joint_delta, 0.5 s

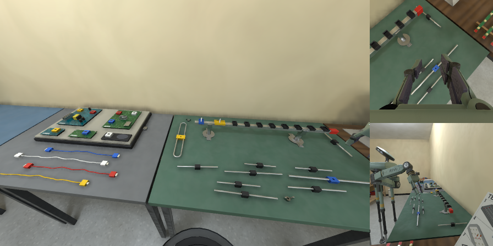R joints 99 107 -73 90 -90 79 34, 647 -484 192, 42 -34 -84, -63 -78 0, 44. Torso joints 607. Base. Camera 240 21 500, 77 19 -61, 24 -97 0

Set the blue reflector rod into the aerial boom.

R450519428477488562702500 B500500500
